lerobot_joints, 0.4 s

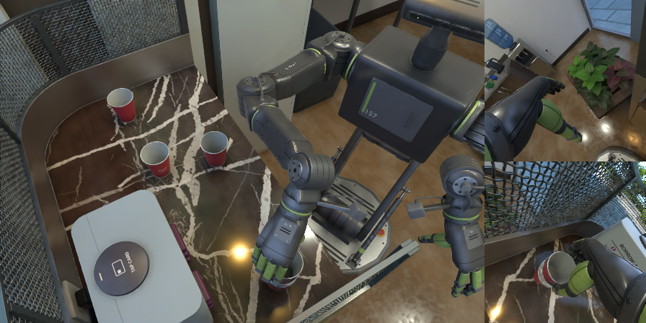R joints 97 10 -75 72 -116 84 -131, 596 21 1101, -1 0 -100, 98 20 -1, 65, tips 14 6 124, 21 87 125, 4 86 125, -12 81 122, -27 83 110. L joints 137 52 -118 129 91 -105 128, 380 277 1083, -1 -1 -100, -47 -88 2, 96, tips 15 13 123, 21 -106 124, 4 -106 125, -12 -107 121, -28 -104 102. Torso joints 405. Base. Camera 819 108 1822, -41 -36 -84, -66 75 -1
{"right_j1.pos": 97.2, "right_j2.pos": 10.0, "right_j3.pos": -74.7, "right_j4.pos": 72.1, "right_j5.pos": -116.3, "right_j6.pos": 83.8, "right_j7.pos": -131.1, "right_grip.pos": 68, "right_thumb_x.pos": 14.5, "right_thumb_y.pos": 6.4, "right_thumb_z.pos": 124.1, "right_index_x.pos": 20.9, "right_index_y.pos": 87.4, "right_index_z.pos": 125.1, "right_middle_x.pos": 4.1, "right_middle_y.pos": 85.7, "right_middle_z.pos": 124.7, "right_ring_x.pos": -12.3, "right_ring_y.pos": 80.7, "right_ring_z.pos": 121.8, "right_little_x.pos": -27.1, "right_little_y.pos": 82.6, "right_little_z.pos": 109.6, "left_j1.pos": 137.1, "left_j2.pos": 51.5, "left_j3.pos": -117.8, "left_j4.pos": 128.5, "left_j5.pos": 90.7, "left_j6.pos": -105.4, "left_j7.pos": 128.0, "left_grip.pos": 100, "left_thumb_x.pos": 14.9, "left_thumb_y.pos": 12.6, "left_thumb_z.pos": 122.8, "left_index_x.pos": 21.5, "left_index_y.pos": -106.2, "left_index_z.pos": 124.0, "left_middle_x.pos": 4.1, "left_middle_y.pos": -106.4, "left_middle_z.pos": 125.1, "left_ring_x.pos": -12.2, "left_ring_y.pos": -106.6, "left_ring_z.pos": 121.4, "left_little_x.pos": -27.8, "left_little_y.pos": -104.4, "left_little_z.pos": 102.1, "t1.pos": 404.9, "forward.pos": 0.0, "left.pos": 0.0, "turn_left.pos": 0.0}

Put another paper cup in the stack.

{"right_j1.pos": 95.8, "right_j2.pos": 10.7, "right_j3.pos": -75.6, "right_j4.pos": 73.6, "right_j5.pos": -117.2, "right_j6.pos": 82.8, "right_j7.pos": -130.1, "right_grip.pos": 65, "right_thumb_x.pos": 14.9, "right_thumb_y.pos": 8.3, "right_thumb_z.pos": 124.2, "right_index_x.pos": 20.8, "right_index_y.pos": 85.3, "right_index_z.pos": 125.2, "right_middle_x.pos": 4.1, "right_middle_y.pos": 85.5, "right_middle_z.pos": 124.6, "right_ring_x.pos": -12.3, "right_ring_y.pos": 80.5, "right_ring_z.pos": 121.8, "right_little_x.pos": -27.1, "right_little_y.pos": 82.6, "right_little_z.pos": 109.6, "left_j1.pos": 137.1, "left_j2.pos": 51.5, "left_j3.pos": -117.8, "left_j4.pos": 128.5, "left_j5.pos": 90.7, "left_j6.pos": -105.4, "left_j7.pos": 128.0, "left_grip.pos": 100, "left_thumb_x.pos": 15.0, "left_thumb_y.pos": 13.2, "left_thumb_z.pos": 123.1, "left_index_x.pos": 21.4, "left_index_y.pos": -106.3, "left_index_z.pos": 123.9, "left_middle_x.pos": 4.1, "left_middle_y.pos": -106.6, "left_middle_z.pos": 124.9, "left_ring_x.pos": -12.1, "left_ring_y.pos": -106.1, "left_ring_z.pos": 121.8, "left_little_x.pos": -27.8, "left_little_y.pos": -104.3, "left_little_z.pos": 102.2, "t1.pos": 404.9, "forward.pos": 0.1, "left.pos": 0.0, "turn_left.pos": 0.0}
